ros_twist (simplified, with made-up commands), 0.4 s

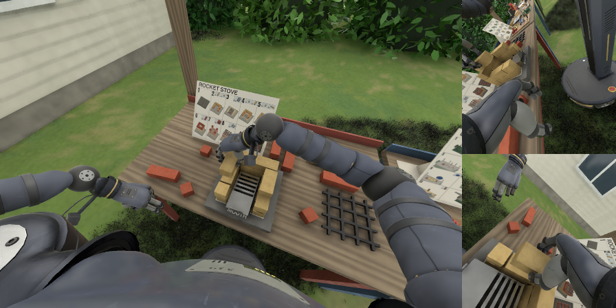R 439 84 990, 1 -1 -100, 17 99 0, 42, tips 15 18 124, 25 75 125, 7 75 125, -10 43 56, -22 42 51. L 238 355 886, 0 0 -100, -14 99 0, 65, tips 15 -7 124, 24 -87 125, 6 -87 125, -10 -41 66, -21 -39 60. Base. Camera 123 16 1464, 59 12 -80, 21 -98 0

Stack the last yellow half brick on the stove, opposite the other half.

right_twist: {linear: {x: 0.002, y: 0.001, z: -0.045}, angular: {x: 0.00, y: 0.00, z: -0.02}}
right_gripper: {position: 0.026}
right_thumb: {thumb_x: 0.000, thumb_y: 0.000, thumb_z: 0.000}
right_index: {index_x: 0.000, index_y: 0.000, index_z: 0.000}
right_middle: {middle_x: 0.000, middle_y: 0.000, middle_z: 0.000}
right_ring: {ring_x: 0.000, ring_y: 0.000, ring_z: 0.000}
right_little: {little_x: 0.000, little_y: 0.000, little_z: 0.000}
left_twist: {linear: {x: 0.000, y: 0.000, z: 0.000}, angular: {x: 0.00, y: 0.00, z: 0.00}}
left_gripper: {position: 0.065}
left_thumb: {thumb_x: 0.000, thumb_y: 0.000, thumb_z: 0.000}
left_index: {index_x: 0.000, index_y: 0.000, index_z: 0.000}
left_middle: {middle_x: 0.000, middle_y: 0.000, middle_z: 0.000}
left_ring: {ring_x: 0.000, ring_y: 0.000, ring_z: 0.000}
left_little: {little_x: 0.000, little_y: 0.000, little_z: 0.000}
cmd_vel: {linear: {x: 0.000, y: 0.000}, angular: {z: 0.000}}
